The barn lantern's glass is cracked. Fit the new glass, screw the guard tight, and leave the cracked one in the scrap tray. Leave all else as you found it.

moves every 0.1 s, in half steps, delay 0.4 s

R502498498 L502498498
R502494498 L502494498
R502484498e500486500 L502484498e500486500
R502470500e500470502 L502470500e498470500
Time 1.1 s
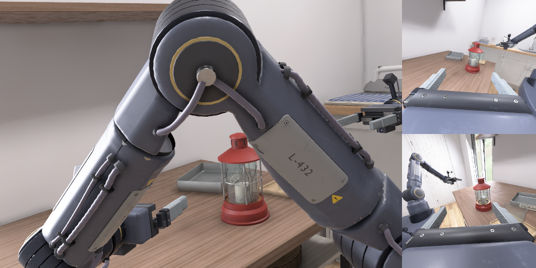C511 R593551506409510460461509591110e660491474 L475558421539507592592495461110e502497347

R502456500e500458502 L502456500e498458500
R502448498e499454496 L502448498e504454501
R500448498e499454494 L500448498e504454501
R502456498e500458500 L502454498e500458500
R502454500e500456500 L502454500e500456500
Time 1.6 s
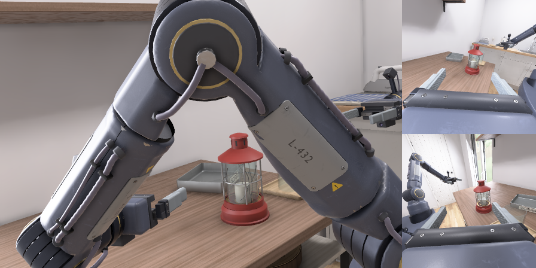C511 R593547506409510460461509591110e660488474 L475555421539507592592495461110e503494347

R502456500e500458502 L502456500e500458500
R502458498e500458502 L502458500e498458500
R502458498e500458500 L502458498e500458500
R502456498e500458500 L502456498e500458500
R502456500e500458500 L502456498e500458500
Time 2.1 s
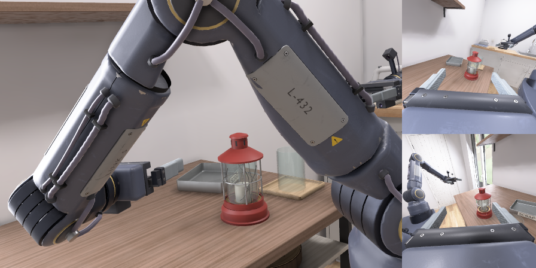C511 R593535506409510460461509591110e660476473 L475542421539507592592495461110e503482347

R502462500e501460504 L502462500e496462501
R502470498e501462508 L502468500e492464499
R502484498e501478508 L502482498e492478499
hold
hold
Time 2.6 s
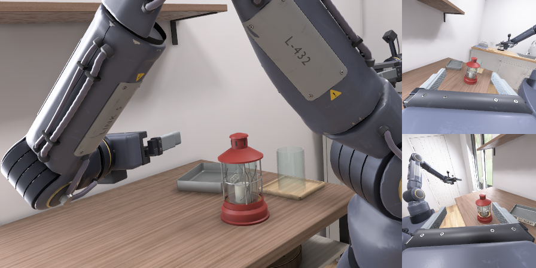C511 R593522506409510460461509591110e660465473 L475530421539507592592495461110e503471347

hold
hold
hold
B504495507
B514486521
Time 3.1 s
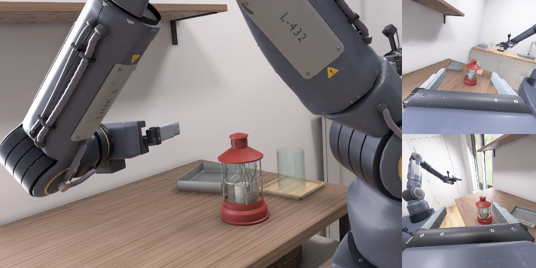C511 R593519506409510460461509591110e660460475 L475527421539507592592495461110e502466347

B525476536
L501500508 B532469546
B531469545
B523477534
B512488518
hold
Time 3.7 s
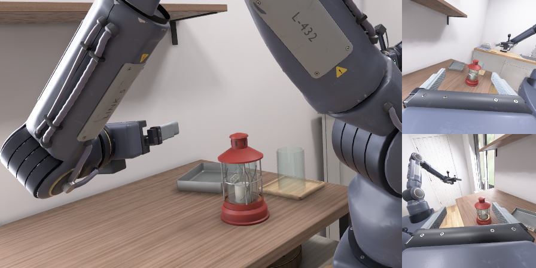C511 R587519512411510455456509589110e656460485 L474527420534507594594495467110e506466349

hold
hold
hold
hold
hold
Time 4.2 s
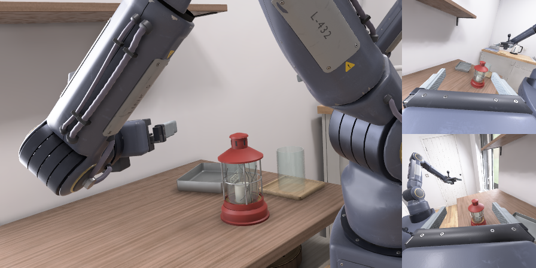C511 R576519525417510446447509584110e647459504 L473527422524507597597495477110e511466353

hold
R491508504503504491500 L508500509500502522500
R477518510505508483500 L516504522501506549497
R465530518507512472500 L525506536500510577500
R459536522510516466500 L528508544499516596500
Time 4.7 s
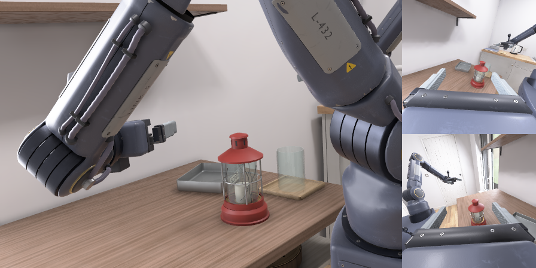C511 R576519525417510446447509584110e647460504 L473527422524507597597495476110e511466353

R454540525512518463500 L531508547499522608500
R454540525513520461500 L533508547499528610496
R456540526514522463500 L532508545500532604500
R456540524512522463500 L532508545500536602500
R456540526512522463500 L530508543498542602500
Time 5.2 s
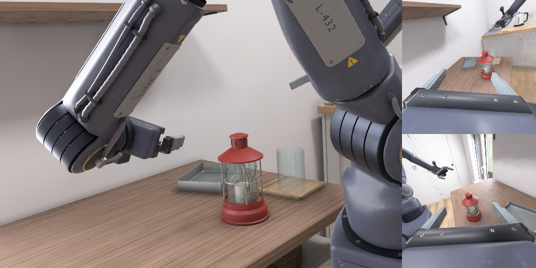C511 R568525528416528454456514589110e645458502 L477528429524520595585543470107e516462355

R458538526514524463500 L530508543498546600495
R458538526514524465500 L530508545497552598500
R458538526514524465500 L533508547497556596500
R458536528514526467500 L530508545496560590500
R460534525515526469500 L532506543495564588496
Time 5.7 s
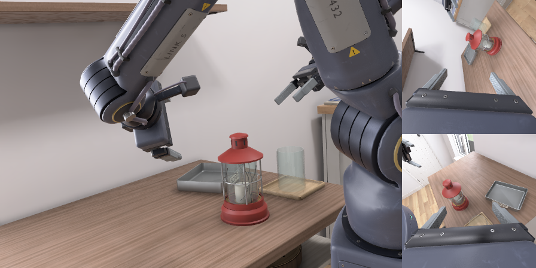C511 R556536535425560473478516596110e640456501 L485531442522543587502589455103e524456359

R465528520513522473500 L530506543493570587500
R475520517511516480500 L530506543492572583500
R489510508506510489500 L530506543493576576500
L532506543491582575496
L532506541490582569500
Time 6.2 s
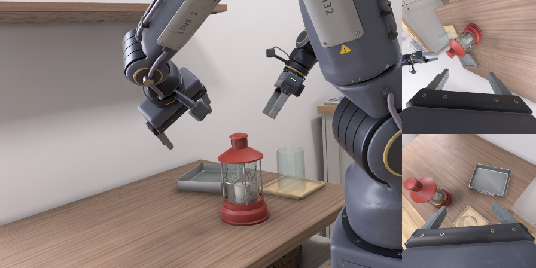C511 R545546542442581495502507600110e628456503 L492533453519562576422556474094e526453362

R502498500 L532506541489584565500
L530506543489590561500
L528508542488590557496e454522551
L530508541487594553500
L530508541486596549500
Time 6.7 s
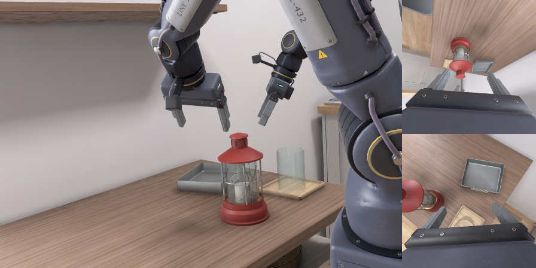C511 R540550545452588506513500599110e621456502 L500536465515580558409489539090e521455368

L530508543483600544500
L530508543483600540495
L530508541484600533500
L530508541481604528500
L529508539480606524500
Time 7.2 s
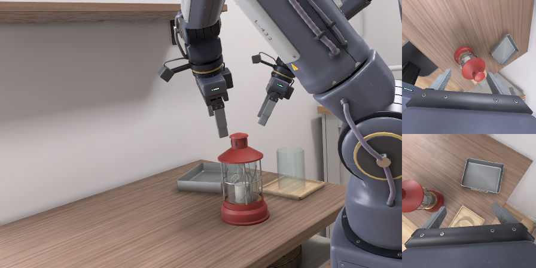C511 R540550545452588506512500599110e621456502 L508538478509593535494465593086e510460383

L529508539479602518497
L524506532482586513500
L519504525485566509500
R501498496 L510502510492536503500
hold
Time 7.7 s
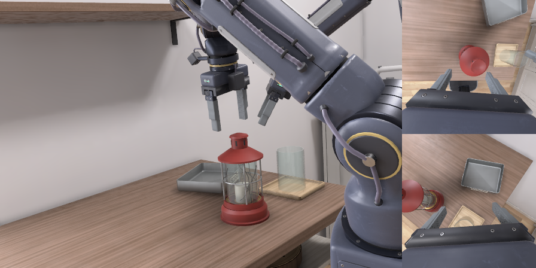C511 R540550545452588506512500599110e622456502 L516540490504599512581490558081e503470406

hold
hold
L502500498500500500500
hold
hold
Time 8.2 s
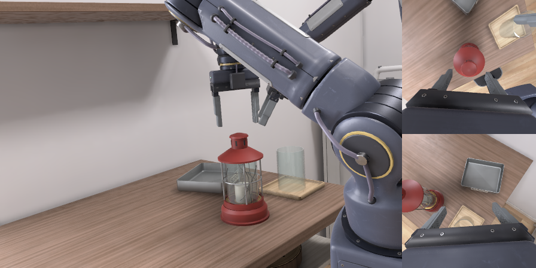C511 R541550545452588506512500599110e622456502 L520542496500600500599500513078e504476419

L500498498
hold
R501496496
hold
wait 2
L502520498500500500495
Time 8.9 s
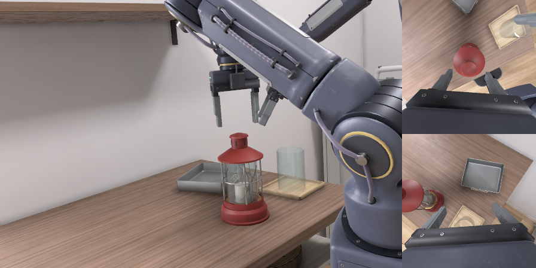C511 R541550545452588506512500599110e622456502 L519542496500600500599500513078e504476419

L504540497500500500489
L502550498
L500546498502500500490
L501538496
L501526496
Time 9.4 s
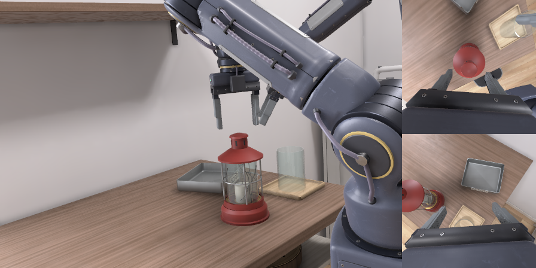C511 R541549545452588506512500599110e622456502 L520545496500600500599500513078e503476419

L502512498
hold
hold
L500498498500500500460
L500498498500500500460
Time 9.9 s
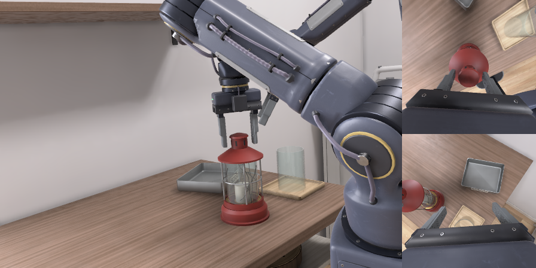C511 R541549545452588506512500599110e622456502 L520555495500600500599500513064e501480421

L502500498500500500460
hold
L502498498500500500460
L502498498500500500490
L502498498500500502490
L502498498500500500490
hold
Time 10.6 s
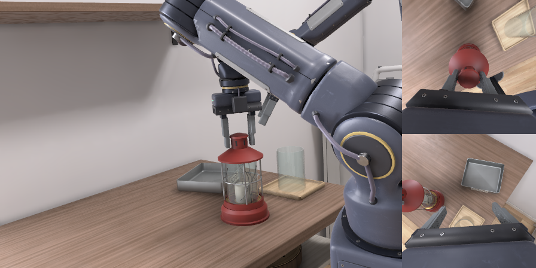C511 R541549545452588506512500599110e622456502 L520555496500600500599500513047e501480421

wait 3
L502508498
L502516498500496500500
L502518498500478500500
L502518498500452500500
L502518498498422500500
L502518498498400500500e511492506
L502518498500390498500
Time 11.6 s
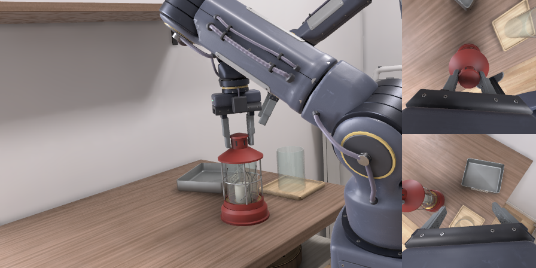C511 R541549545452588506512500599110e622455502 L520555496500600501599500515047e501480421

L501518496500392498500
L501518496500390498500
L501518496500392498500
L501518496500392498500
L501518496500392498500
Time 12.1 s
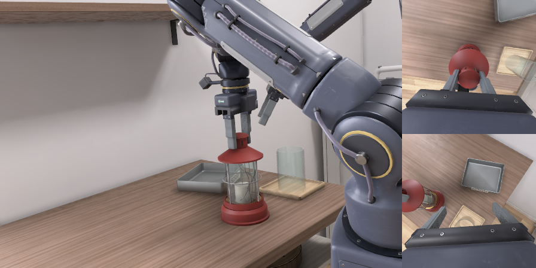C511 R541549545452588506512500599110e621456502 L520555496500600501558500581047e505476421

L501518496500388498500
L501518496498390498500
L501518496498390498500
L501518496498390498500
L501518496498390498500
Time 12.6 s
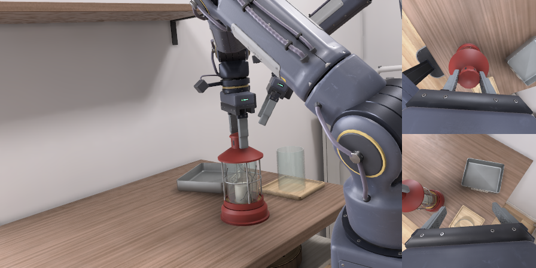C511 R541549545452588506512500599110e622456502 L520555496500600501465499594047e511470422

L501518494498390498500
L501518494498392498500e520496511
L501518496500390498500e520496511
L501518496500390498500
L503518495500392498500
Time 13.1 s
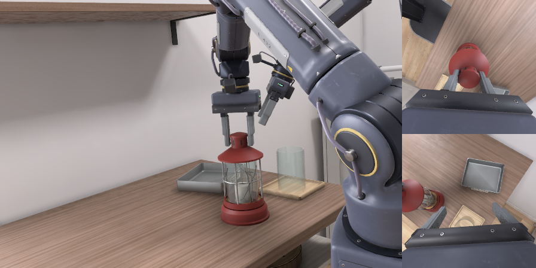C511 R541549545452588506512500599110e622456502 L520555496499600501402499521047e519466423

L503518495499390496500
L503518495499392496500
L503516495500390498500
L503516495502390498500
L503516495502390498500
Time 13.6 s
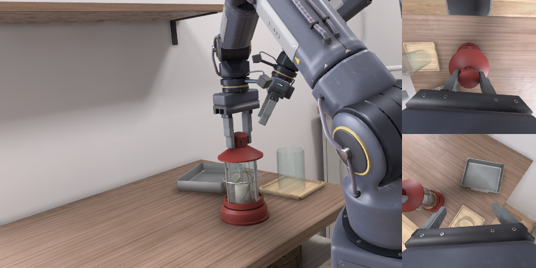C511 R541549545452588506512500599110e622456502 L519555496499600501429499430047e526463425

L504516497502390500500
L504516497500390500500
L504518497500392500500
L504516497500390500500
L502516498500390500500
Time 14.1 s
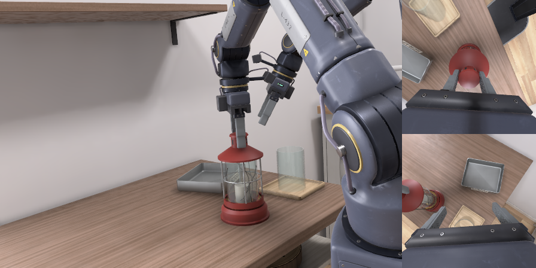C511 R541549545452588506512500599110e622456502 L520555496500600500521500402047e534460427

L502518498500392500500
L502518498500392500500
L502518498498390500500
L502516498498398498500e563516533
L502508498500436498500e558516528
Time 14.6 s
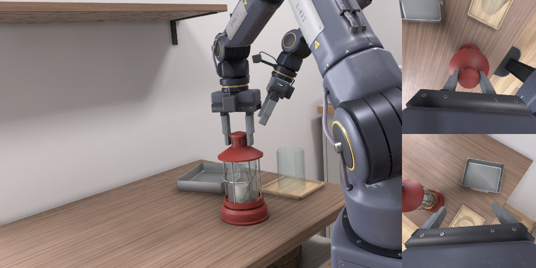C511 R541549545452588506512500599110e622456502 L520554496500600500589500455047e544460430

L502500498500474500514e535510516
L502498498
hold
hold
hold
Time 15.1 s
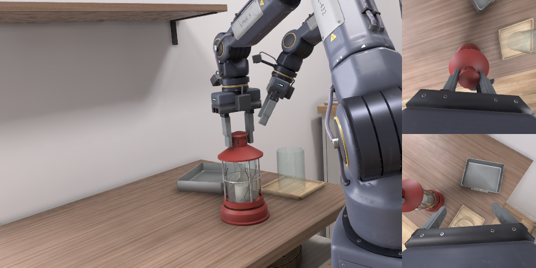C511 R541550545452588506512500599110e621456502 L520554496500600500592500539047e556461435

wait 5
L499500494
hold
hold
hold
L502498498500544500500e502502502
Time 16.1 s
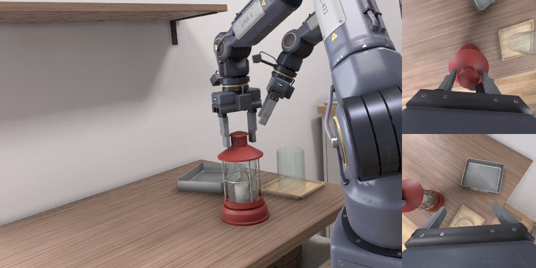C511 R541549545452588506512500599110e622456502 L520554496500600500592500540061e558461435

L501498496500590500500
L499498496500610500500
L497498496500610500500
L500498498500612500500
L502500498500610500500
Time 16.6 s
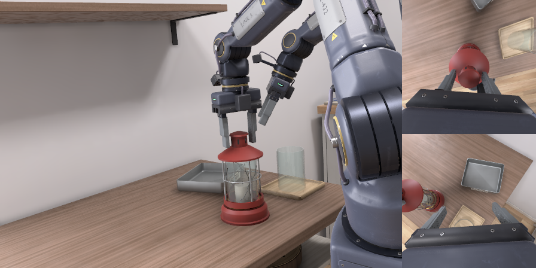C511 R541549545452588506512500599110e622456502 L520554495500600500596500529061e558461435

L502498498500614500500
L499498496500612500500
L499498496502610500500
L501500496502610500500
L502500498500610500500
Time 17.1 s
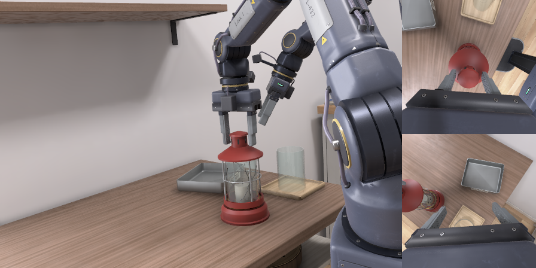C511 R541549545452588506512500599110e622456502 L520554495500600500575500434061e549459431

L500498498500612502500
L500498498500612502500
L499498496500610500500
L499500496500612500500
L499500496500612500500
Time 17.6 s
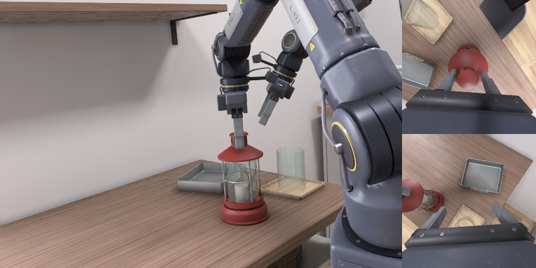C511 R541549545452588506512500599110e622456502 L520554495500600500482500402061e539459428

L502498498500612500500
L502498498500610500500
L500498498500610502500
L499500496500612502500
L501500496500610500500
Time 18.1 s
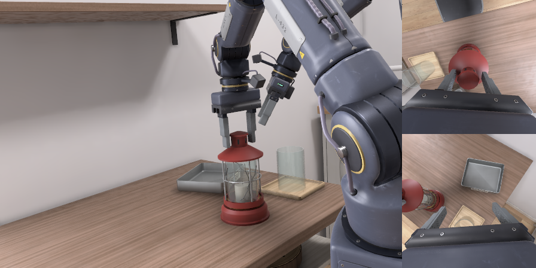C511 R541549545452588506512500599110e622456502 L520554495500600500410500456061e530461425

L502500498500612500500
L500498498500610500500
L500498498500612500500
L500498498500610502500
L502500498500612502500
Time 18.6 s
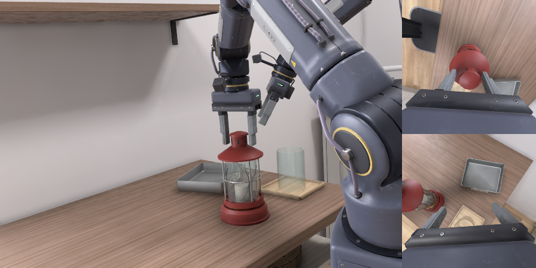C511 R541549545452588506512500599110e622456502 L520554495500600500416500554061e522464423

L502500498500612500500
L500498498500610500500
L499498496500612500500
L501500496500612500500
L502500498500614500500
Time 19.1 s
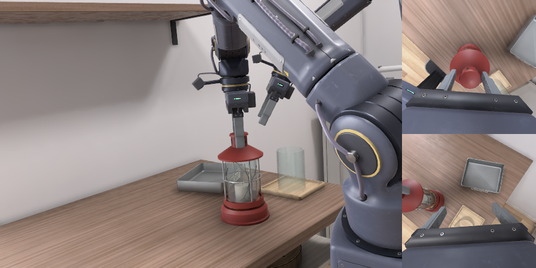C511 R541549545452588506512500599110e622456502 L519554495500600500502500600061e515468422

L500498498500604500500e471526499
L500498498500564500500
L500498498502524500500
hold
L502498498500500500460
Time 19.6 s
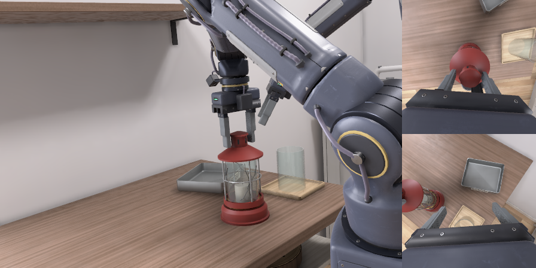C511 R541549545452588506512500599110e622456502 L520554495500600500591500541061e508473421

L502500498500500500460
L502500498500500500460
L502498498500498500460
L500498498500498500490
L500498498500500500490
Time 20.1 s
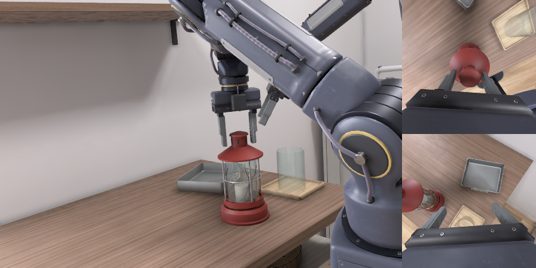C511 R541549545452588506512500599110e622455502 L519554495500600500599500513061e505475420

L500498498500500500490
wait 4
L500506498
L500514498500492500500
L500514498500454500500
L500514498500414500500
L499514496500394498500
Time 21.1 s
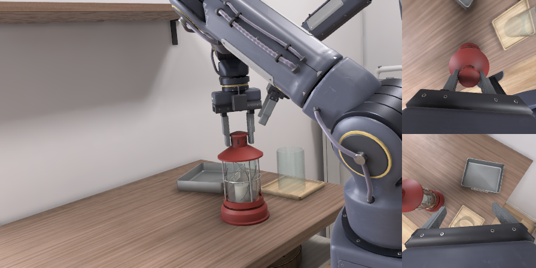C511 R541549545452588506512500599110e622455502 L520554495500600500599500513047e505475421

L497514496500388498500
L497514496500388498500
L497514494500386500500
L495514495500386500500
L495514495500388498500
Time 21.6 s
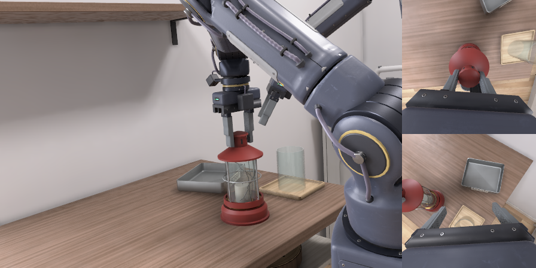C511 R541549545452588506512500599110e621456502 L520554495500600501579500561047e509472421

L495514493500388498500
L494514491500388500500
L494514491498388500500
R499498496 L496514491498388498500
L498514488498388498500
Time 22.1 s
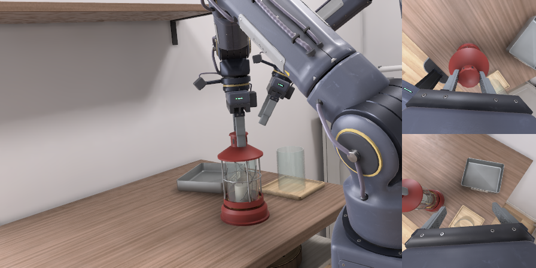C511 R541549545452588506512500599110e622456502 L520554496500600501489499599047e516467422

L498514488498384498500
L498514488498386498500
L500514488498386498500
L500514488497386496500
L502514487497388496500
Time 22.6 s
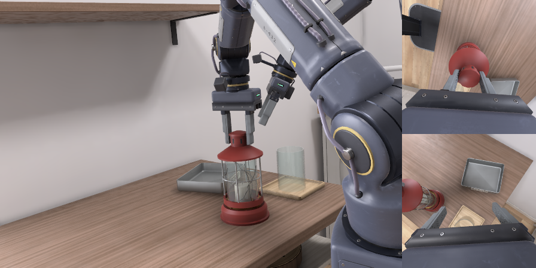C511 R541550545452588506512500599110e622456502 L520554496500600502410499543047e523463423

L502514489499386496500
L504514489500386498500
L504514489500386498500
L504514491499388496500
L504514491499388496500
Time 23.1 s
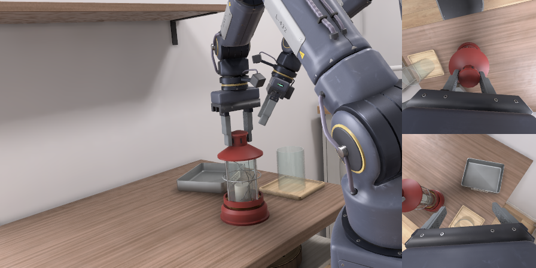C511 R541549545452588506512500599110e622456502 L519554496499600501417500445047e532460426

L504514491500388498500
L505514493500388500500
L505514493500388500500
L505514495500386500500
L505514495500386500500
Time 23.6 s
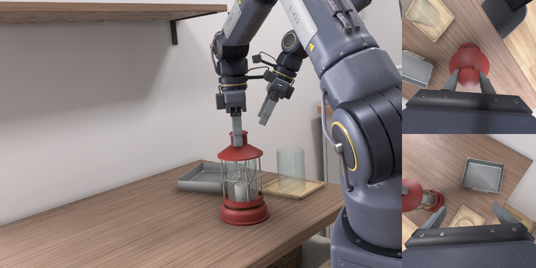C511 R541549545452588506512500599110e622456502 L519554496500600500505500400047e540459428

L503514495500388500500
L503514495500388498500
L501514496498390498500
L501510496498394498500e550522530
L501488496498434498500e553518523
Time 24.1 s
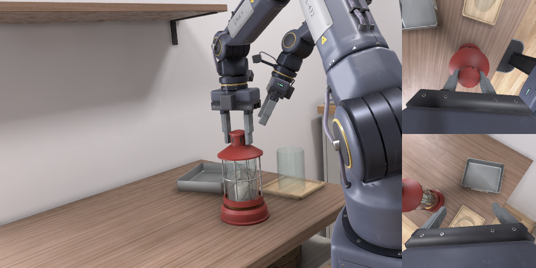C511 R541549545452588506512500599110e622456502 L519553495500600501588501452047e550459432

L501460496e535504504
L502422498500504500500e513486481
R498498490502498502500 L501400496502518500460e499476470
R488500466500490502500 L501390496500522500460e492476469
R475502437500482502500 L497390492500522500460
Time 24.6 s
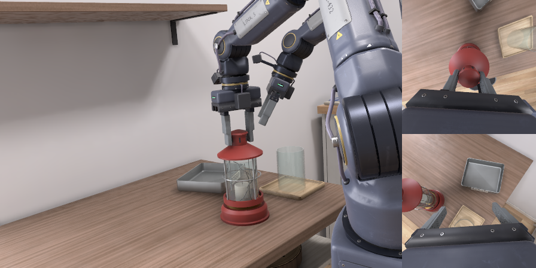C511 R541550545452588506512500599110e622456502 L520553495500600500593500537047e562463437

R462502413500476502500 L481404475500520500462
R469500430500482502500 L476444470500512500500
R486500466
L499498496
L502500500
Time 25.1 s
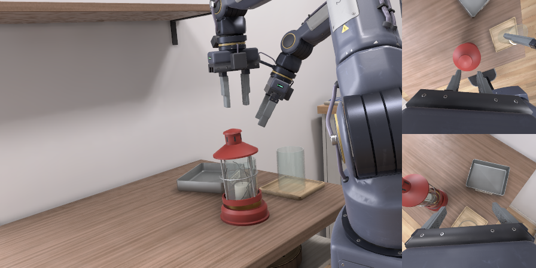C511 R538550539451587503506500600110e621455501 L520528495500600501597500525037e562457429

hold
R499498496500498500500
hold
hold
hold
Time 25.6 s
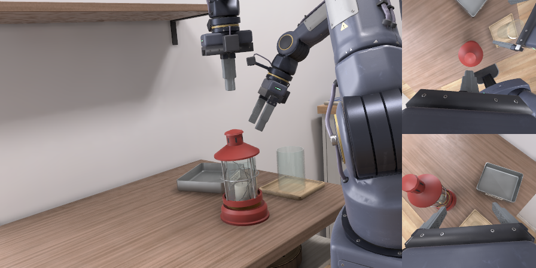C511 R534550530450587499498500600110e620455500 L517521492500600500598500520000e560455426

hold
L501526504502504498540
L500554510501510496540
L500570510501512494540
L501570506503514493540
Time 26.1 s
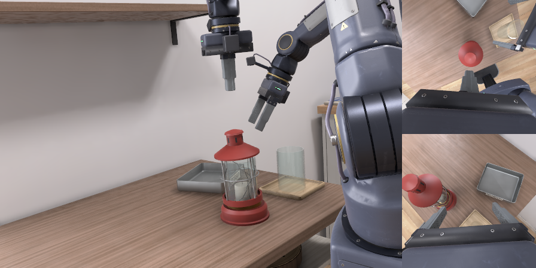C511 R534550530450587498497500600110e620455500 L517521492500600500598500520000e560455426

L502554500503510495540
L502536498504506497540
L500520498502504500532
L499508496
hold
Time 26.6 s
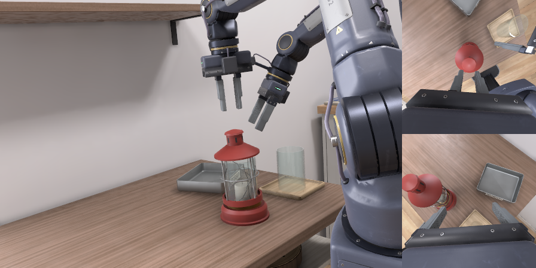C511 R534550530450587498497500600110e620455501 L517534494504600501599496512034e558458430

L502498498
hold
hold
L502518498500500500494
L504538499500500500487
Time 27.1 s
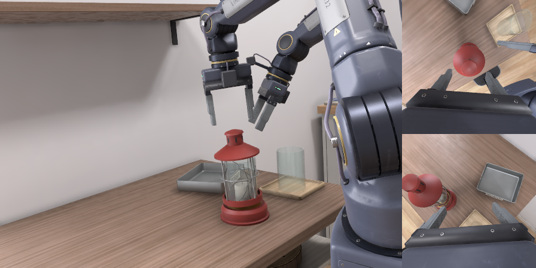C511 R534550530450587498497500600110e620455500 L516540494505600502599495509080e557458431

L504548499
L504546497500500500487
L502538498
L502528498
L502514498
hold
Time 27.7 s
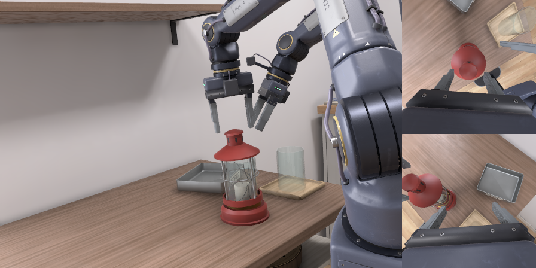C511 R534550530450587498497500600110e620455500 L517546494505600502599494509067e557460433

hold
L499498496500500500460
L500498498500500500460
L500498498500500500460
hold
L501498496500500500460
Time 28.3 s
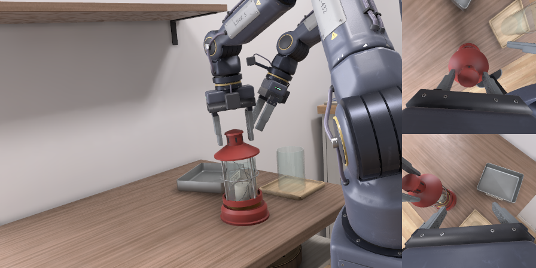C511 R534550530450587498497500600110e620455500 L518553494505600502599495509065e557461435

L501500496500500500490
L502500498500500500490
L502500498500500500490
hold
hold
hold
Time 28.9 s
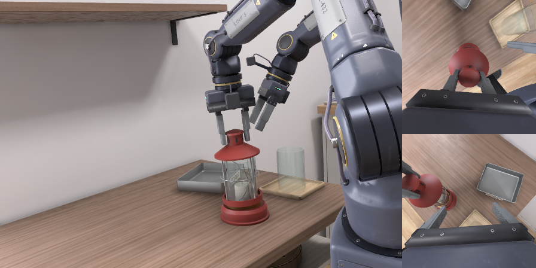C511 R534550530450587498497500600110e620455500 L517552494505600502599495509047e557461435

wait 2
L506490499499500504500
L513478502497500509500
L513460502499500508500
L508444499
L502422498500500502500
L500406498
L499396496
